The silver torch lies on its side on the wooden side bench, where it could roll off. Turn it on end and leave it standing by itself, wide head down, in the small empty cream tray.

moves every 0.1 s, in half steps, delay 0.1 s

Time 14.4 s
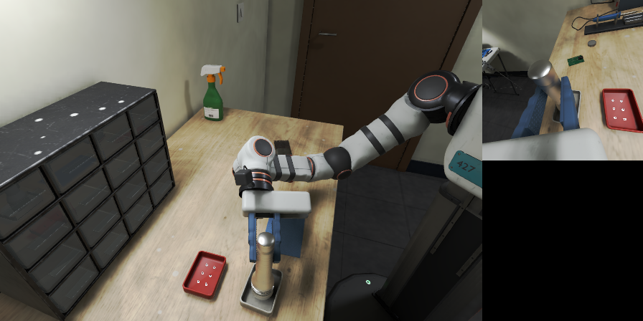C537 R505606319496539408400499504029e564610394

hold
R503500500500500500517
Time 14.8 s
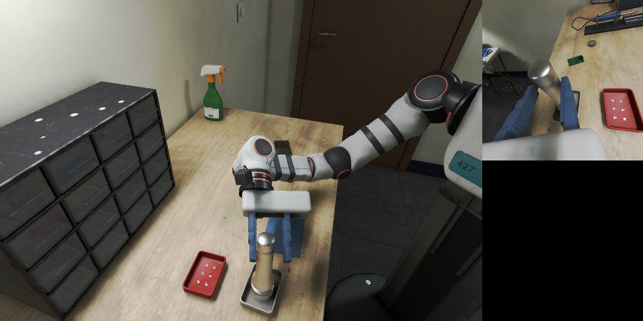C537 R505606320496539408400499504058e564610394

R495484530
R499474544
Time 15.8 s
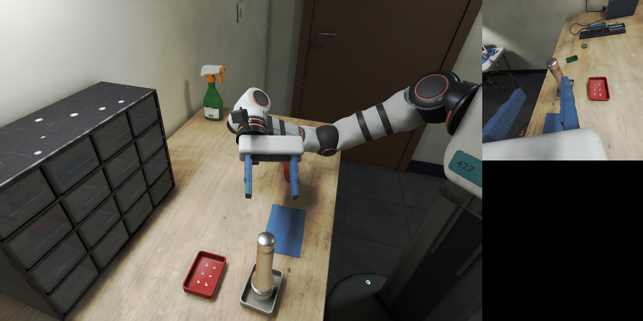C537 R504588342496540408400499504074e559601410

R501498498
hold
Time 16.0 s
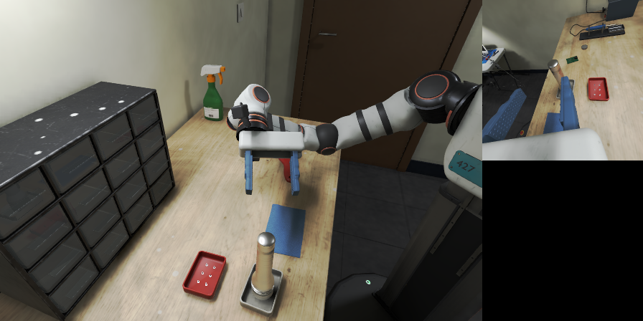C537 R504587342496540408400499504074e559601410

hold
hold
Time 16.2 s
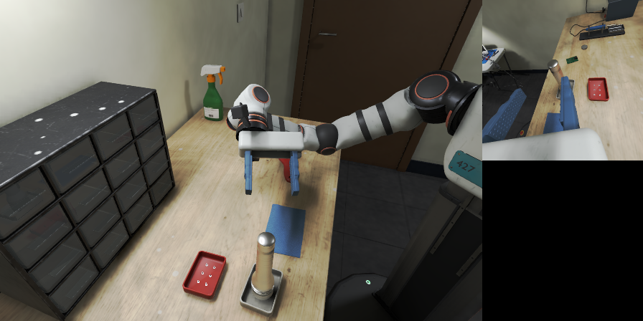C537 R504587342496540408400499504074e559601410

hold
hold
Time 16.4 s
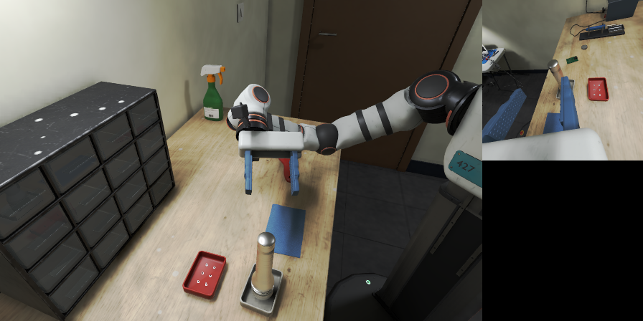C537 R504587342496540408400499504074e559601410

hold
hold
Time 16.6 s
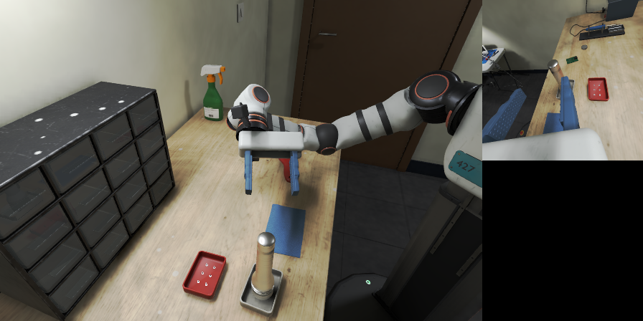C537 R504587342496540408400499504074e559601410

done
